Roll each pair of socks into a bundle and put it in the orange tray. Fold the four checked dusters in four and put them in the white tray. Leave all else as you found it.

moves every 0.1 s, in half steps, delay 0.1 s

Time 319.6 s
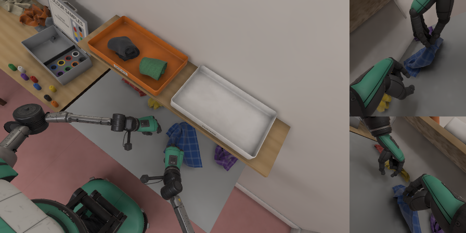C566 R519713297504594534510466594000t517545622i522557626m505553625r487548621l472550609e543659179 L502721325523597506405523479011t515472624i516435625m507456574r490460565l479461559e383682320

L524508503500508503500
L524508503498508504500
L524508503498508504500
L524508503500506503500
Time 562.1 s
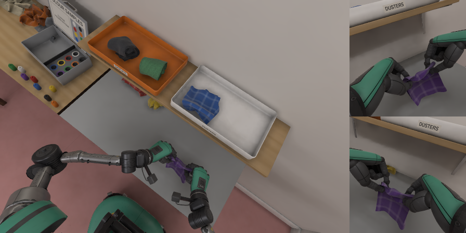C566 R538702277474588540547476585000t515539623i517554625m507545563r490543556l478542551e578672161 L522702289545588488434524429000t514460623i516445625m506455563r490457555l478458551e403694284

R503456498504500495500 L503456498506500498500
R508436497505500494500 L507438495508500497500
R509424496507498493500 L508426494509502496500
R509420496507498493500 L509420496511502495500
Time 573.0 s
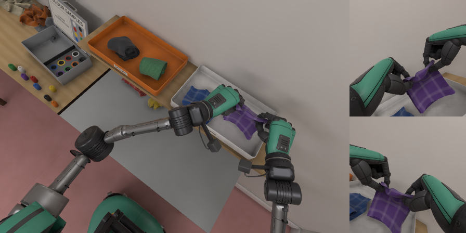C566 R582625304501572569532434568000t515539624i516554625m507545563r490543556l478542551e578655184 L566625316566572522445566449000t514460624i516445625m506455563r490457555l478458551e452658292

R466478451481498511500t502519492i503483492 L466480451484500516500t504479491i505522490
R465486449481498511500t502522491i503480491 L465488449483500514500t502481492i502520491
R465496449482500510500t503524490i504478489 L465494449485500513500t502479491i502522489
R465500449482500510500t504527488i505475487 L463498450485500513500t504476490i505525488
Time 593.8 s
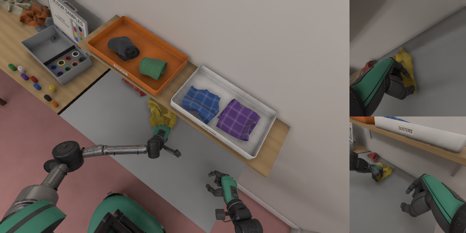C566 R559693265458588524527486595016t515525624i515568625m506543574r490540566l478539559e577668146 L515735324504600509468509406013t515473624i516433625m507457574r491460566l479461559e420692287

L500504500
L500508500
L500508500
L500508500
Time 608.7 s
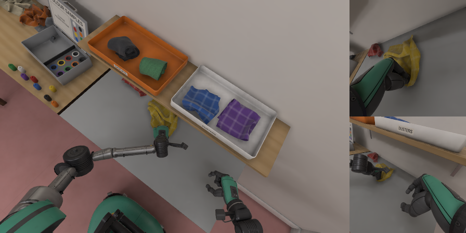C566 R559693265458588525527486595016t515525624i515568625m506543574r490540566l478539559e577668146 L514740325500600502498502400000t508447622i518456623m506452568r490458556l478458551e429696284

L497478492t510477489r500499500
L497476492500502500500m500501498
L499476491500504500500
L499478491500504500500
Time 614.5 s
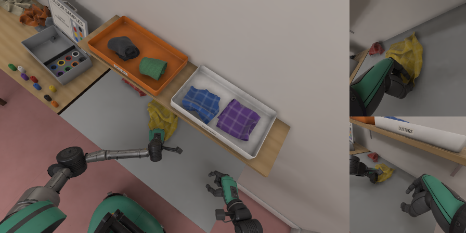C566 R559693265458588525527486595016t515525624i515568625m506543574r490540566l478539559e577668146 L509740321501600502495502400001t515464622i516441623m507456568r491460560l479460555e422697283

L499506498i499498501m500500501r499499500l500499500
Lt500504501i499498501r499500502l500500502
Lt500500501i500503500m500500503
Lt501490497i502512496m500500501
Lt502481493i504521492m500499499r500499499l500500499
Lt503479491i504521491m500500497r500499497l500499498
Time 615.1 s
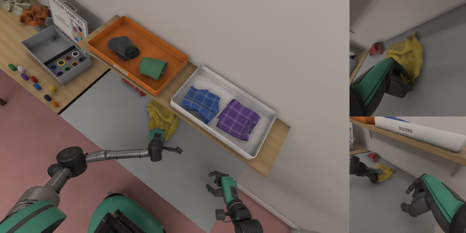C566 R559693265458588525527486595016t515525624i515568625m506543574r490540566l478539559e577668146 L509740321501600502495503400000t515464623i516441624m507457569r490459561l478460556e422697283

Lt502481492i503519491
Li502519491m500500497r500499497l501499498
Lt502480492i504520491m500500497l500499498
L499508498t502480491m500499498r500499498l500499498
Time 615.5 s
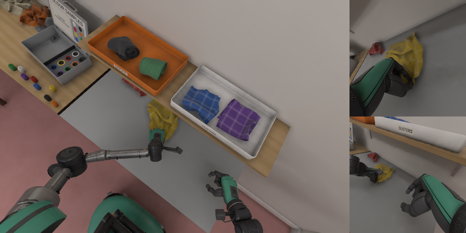C566 R559693265458588525527486595016t515525624i515568625m506543574r490540566l478539559e577668146 L509740321501600502495503400000t516460622i517445623m507456566r490458559l478459554e422697283

Li503521490m500499498
Lt502479491i504521490r500499499
hold
L500506500
Li504522490
Lt502478491
hold
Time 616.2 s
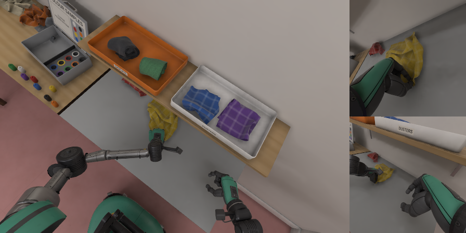C566 R559693265458588525527486595016t515525624i515568625m506543574r490540566l478539559e577668146 L509740321501600503495503400000t516460622i517445624m507455563r490457556l478458551e422697283

L499502498498502501500i504522489
L498492494499506498500t503477490i505523489
L499480491499508498500
L498470490500508497500
L498466490500508497500t503476489i505524488
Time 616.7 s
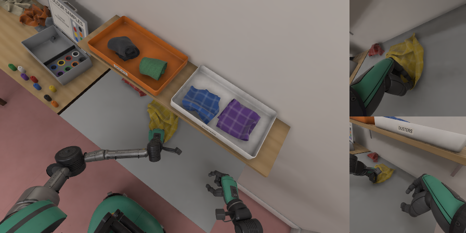C566 R559693265458588524527486595016t515525624i515568625m506543574r490540566l478539559e577668146 L509738320501600502491502400000t516460623i516446624m507455563r490457556l478458551e421697283

L499468491500508497500
L500474493500506497500
L499486496
hold
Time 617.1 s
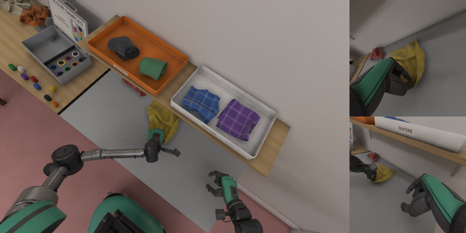C566 R559693265458588525527486595016t515525624i515568625m506543574r490540566l478539559e577668146 L509732318504600502486503401000t516460623i516446624m507455563r490457556l478458551e419696284

hold
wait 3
L498482494500506500500
L495466486500512497500
L491450480498516494500
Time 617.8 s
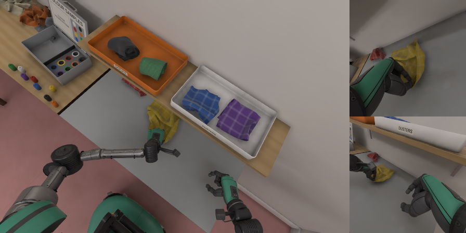C566 R559693265458588524527486595016t515525624i515568625m506543574r490540566l478539559e577668146 L509730317504600502484503401000t516460623i516446624m507455563r490457556l478458551e418696285

L490442475500518493500e469482512
L490436475500520493500
L490436475498520494500
L490438475498522494500
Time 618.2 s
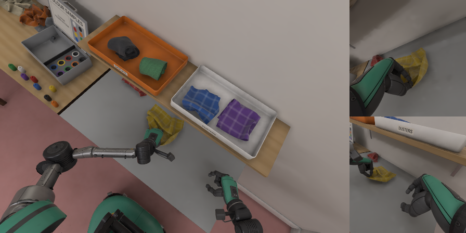C566 R559693265458588525527486595016t515525624i515568625m506543574r490540566l478539559e577668146 L507720313508600502473504404000t516460623i516446624m507455563r490457556l478458551e412692287

L490438475500522493500
L492436479500520493500
L493434480498520494500
L496434483498520494500
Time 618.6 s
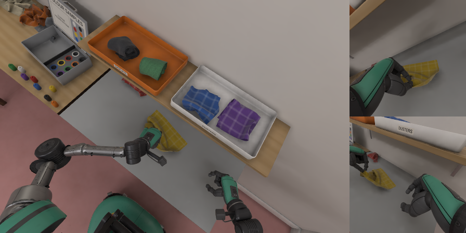C566 R559693265458588524527486595016t515525624i515568625m506543574r490540566l478539559e577668146 L505704307514599499457506410000t516460623i516446624m507455563r490457556l478458551e407689289

L498434487498520494500e495474513
L498434487497520495500
L498432487497520495500
L498432487498520494500
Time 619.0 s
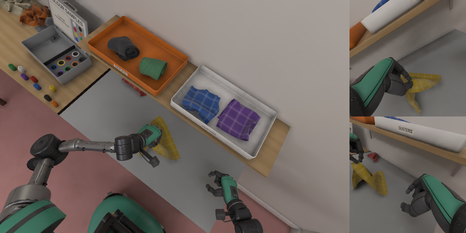C566 R559693265458588524527486595016t515525624i515568625m506543574r490540566l478539559e577668146 L505690303518598495444506417000t516460623i516446624m507455563r490457556l478458551e406684291

L498432487498520494500
L498432487498520494500
L499434488498518494500
L500434490497518495500
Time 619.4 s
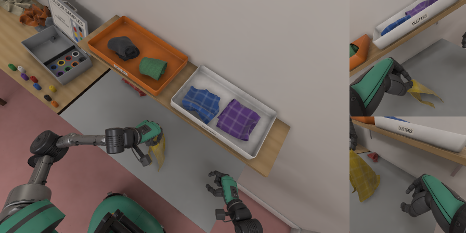C566 R559693265458588524527486595016t515525624i515568625m506543574r490540566l478539559e577668146 L504677301521597492434508425000t516460623i516445624m507455563r490457556l478458551e408679294

L503432493497516495500
L502432496498514497500
L502430496500514497500
L502432496500514497500
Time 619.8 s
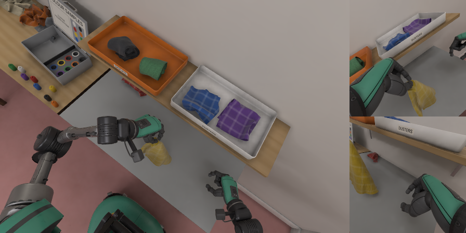C566 R559693265458588524527486595016t515525624i515568625m506543574r490540566l478539559e577668146 L505660298523596487425509435000t516460623i516445624m507455563r490457556l478458551e413674296

L503434498498514497500
L502444499498512497500
L502456499499510498500
L499476498
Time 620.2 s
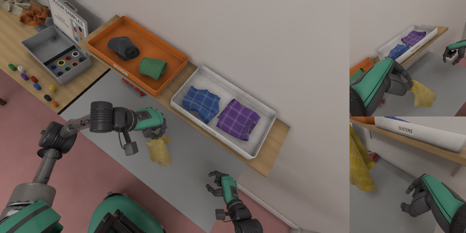C566 R559693265458588524527486595016t515525624i515568625m506543574r490540566l478539559e577668146 L505647298523596484419510442000t516460623i516445624m507455563r490457556l478458551e419667299

L499492498
L500498500
hold
hold
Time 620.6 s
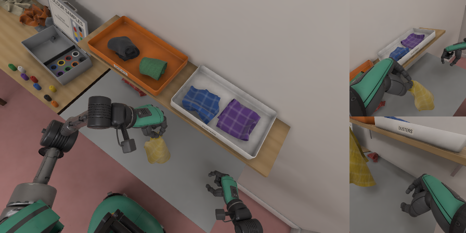C566 R559693265458588524527486595016t515525624i515568625m506543574r490540566l478539559e577668146 L505643297523596483417510445000t516460623i516445624m507455563r490457556l478458551e420666299

hold
hold
hold
hold
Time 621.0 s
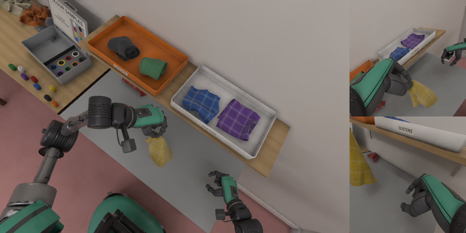C566 R559693265458588524527486595016t515525624i515568625m506543574r490540566l478539559e577668146 L505643297523596483417510445000t516460623i516445624m507455563r490457556l478458551e421666299

hold
hold
hold
hold
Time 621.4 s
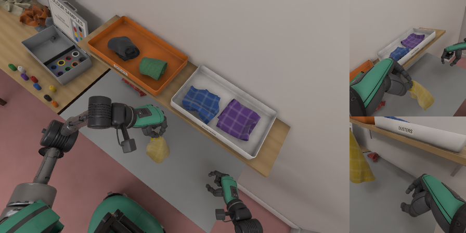C566 R559693265458588524527486595016t515525624i515568625m506543574r490540566l478539559e577668146 L505643298523596483417510445000t516460623i516445624m507455563r490457556l478458551e420666299

hold
hold
hold
hold
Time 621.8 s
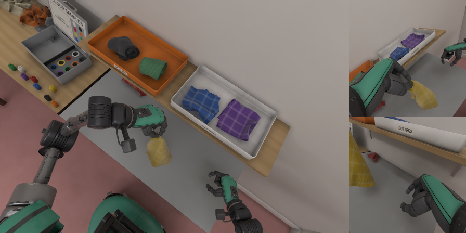C566 R559693265458588524527486595016t515525624i515568625m506543574r490540566l478539559e577668146 L505643298523596483417510445000t516460623i516445624m507455563r490457556l478458551e420666299

hold
hold
hold
hold
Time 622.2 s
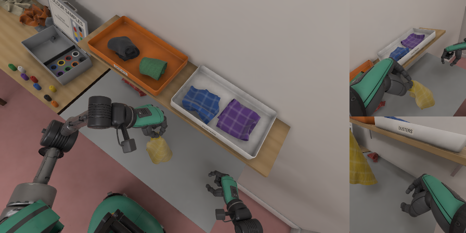C566 R559693265458588524527486595016t515525624i515568625m506543574r490540566l478539559e577668146 L505643298523596483417510445000t516460623i516445624m507455563r490457556l478458551e420666299

hold
hold
hold
hold
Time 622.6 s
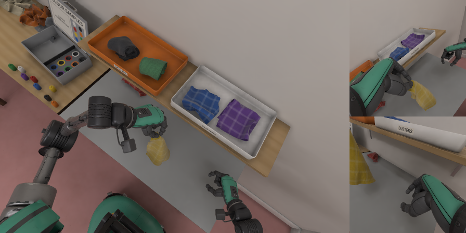C566 R559693265458588524527486595016t515525624i515568625m506543574r490540566l478539559e577668146 L505643298523596483417510445000t516460623i516445624m507455563r490457556l478458551e420666299

hold
hold
hold
hold
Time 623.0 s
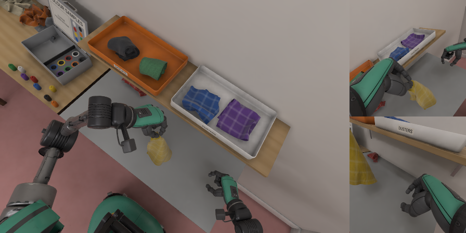C566 R559693265458588524527486595016t515525624i515568625m506543574r490540566l478539559e577668146 L505643298523596483417510445000t516460623i516445624m507455563r490457556l478458551e420666299

hold
hold
hold
hold
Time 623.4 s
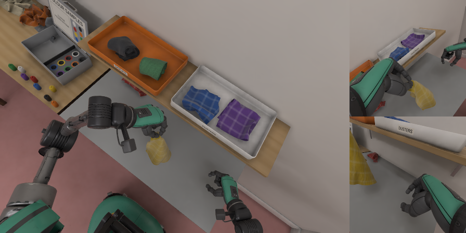C566 R559693265458588524527486595016t515525624i515568625m506543574r490540566l478539559e577668146 L505643298523596483417510445000t516460623i516445624m507455563r490457556l478458551e420666299

hold
hold
hold
hold
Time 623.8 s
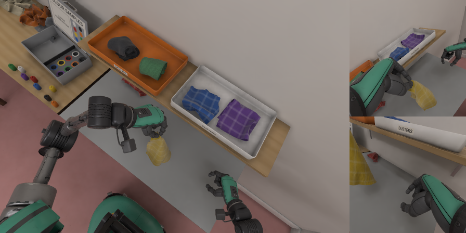C566 R559693265458588524527486595016t515525624i515568625m506543574r490540566l478539559e577668146 L505643298523596483417510445000t516460623i516445624m507455563r490457556l478458551e420666299

hold
hold
hold
hold
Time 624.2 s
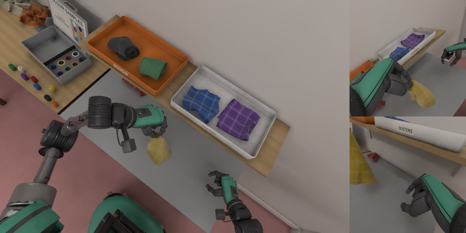C566 R559693265458588524527486595016t515525624i515568625m506543574r490540566l478539559e577668146 L505643298523596483417510445000t516460623i516445624m507455563r490457556l478458551e420666299

hold
hold
hold
hold
